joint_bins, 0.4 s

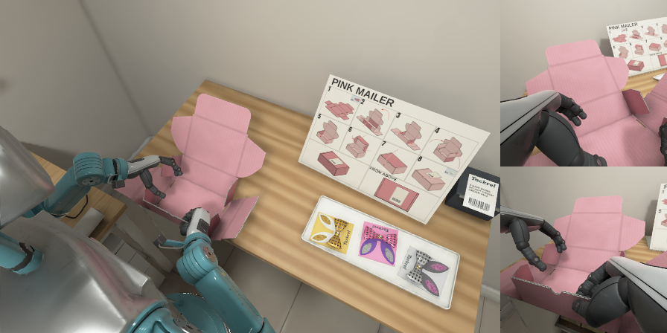R joints 20 33 -55 143 6 -70 85, 333 2 66, -3 67 -74, 100 2 -3, 0, tips 17 41 121, 21 52 124, 5 54 124. L joints 13 28 -21 142 26 -80 55, 406 103 96, 5 -54 -84, -100 -2 -4, 66, tips 15 -7 124, 21 -89 125, 4 -86 125. Torso joints 261. Base. Camera 141 -369 873, 46 31 -83, 49 -87 -6

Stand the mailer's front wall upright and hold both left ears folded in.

128 128 128 128 128 128 128 0 129 128 128 128 127 127 128 127 128 75 152 190 125 212 202 107 74 128 116 127 128 137 128 128 132 128 128 128 128 128
